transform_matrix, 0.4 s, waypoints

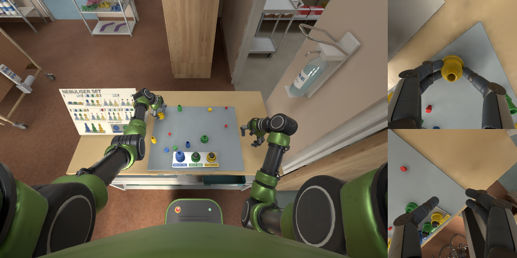R 455 -289 988, 1 0 -100, -72 -70 -1, 51, tips 0 -35 145, 12 33 146, -12 33 147. L 704 227 859, -2 2 -100, 75 -67 -2, 34, tips 0 26 146, 12 -25 147, -12 -25 146. Base. Head 0 60. Camera 101 0 1711, 50 0 -87, 0 -100 0
right matrix: 0.697 -0.717 0.005 0.455 -0.718 -0.697 0.003 -0.289 0.002 -0.005 -1.000 0.988; gripper: 0.051; thumb: 0.000 -0.035 0.145; index: 0.012 0.033 0.146; middle: -0.012 0.033 0.147
left matrix: 0.667 0.745 -0.016 0.704 0.745 -0.666 0.015 0.227 0.001 -0.022 -1.000 0.859; gripper: 0.034; thumb: 0.000 0.026 0.146; index: 0.012 -0.025 0.147; middle: -0.012 -0.025 0.146
base: 0.000 0.000 0.000
head: 0.000 1.050

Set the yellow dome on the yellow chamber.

right matrix: 0.697 -0.717 0.005 0.455 -0.717 -0.697 0.003 -0.289 0.002 -0.006 -1.000 0.989; index: 0.012 0.032 0.146
left matrix: 0.667 0.745 -0.016 0.704 0.745 -0.666 0.015 0.227 0.000 -0.022 -1.000 0.858; gripper: 0.017; thumb: 0.000 0.009 0.140; index: 0.012 -0.013 0.143; middle: -0.012 -0.014 0.143
head: -0.002 1.050
